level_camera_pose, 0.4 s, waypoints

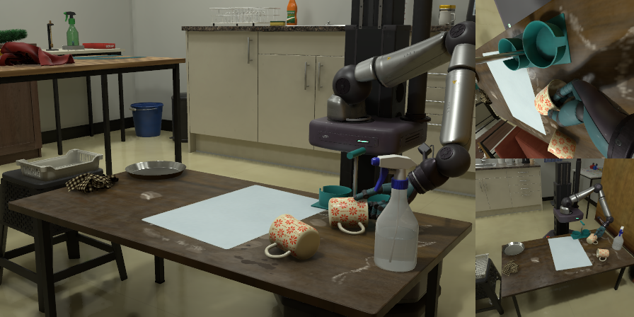R 295 419 1368, -100 6 7, 7 95 32, 2, tips 15 39 124, 24 55 126, 6 56 125, -10 40 65, -21 39 59. Base. Camera 916, 0 22 97, 100 0 0
R574605592400506507507595532002t500500500i500500500m500500500r500500500l500500500 B500500500

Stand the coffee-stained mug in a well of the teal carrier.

R573600592401508506510594533000t502517493i498491496m499492496r500500495l501500496
